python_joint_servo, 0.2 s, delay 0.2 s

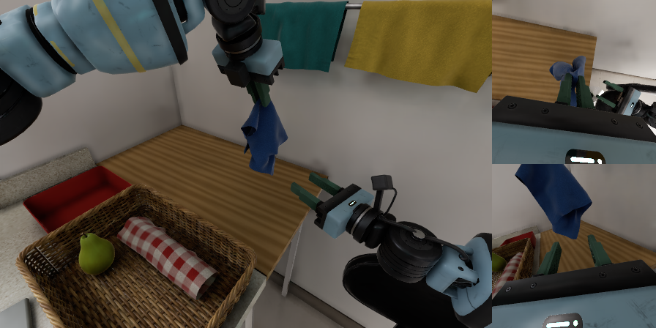R joints 86 47 -82 116 -22 -22 94, 559 -51 1077, 69 72 -1, 72 -69 0, 50. L joints 133 21 -86 77 90 -80 31, 616 61 1243, 49 -21 -84, -45 -89 -4, 11. Torso joints 458. Base. Head 10 35. Camera 169 15 1391, 81 14 -57, 17 -99 0
right.servo_j([1.506, 0.821, -1.436, 2.028, -0.387, -0.390, 1.634])
right.gripper.move(0.050)
left.servo_j([2.330, 0.365, -1.507, 1.343, 1.575, -1.388, 0.546])
left.gripper.move(0.011)
torso.move(0.458)
base.move(0.000, 0.000, 0.000)
head.move(0.173, 0.610)

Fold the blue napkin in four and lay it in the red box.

right.servo_j([1.469, 0.824, -1.393, 2.028, -0.429, -0.359, 1.650])
left.servo_j([2.335, 0.369, -1.498, 1.343, 1.584, -1.395, 0.530])
left.gripper.move(0.006)
head.move(0.172, 0.607)
